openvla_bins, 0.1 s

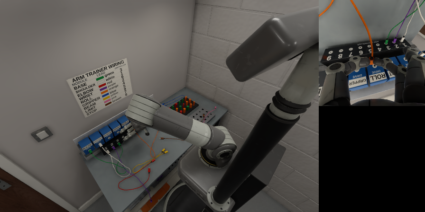R -190 187 1128, -44 51 74, -74 25 -62, 6, tips 0 -17 156, 30 94 177, 0 13 160, -30 94 177. Base. Camera 1084, -2 -74 -67

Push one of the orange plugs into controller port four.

118 140 134 125 124 132 0 128 128 128 128 128 128 128 128 128 128 128 128 128 128 128
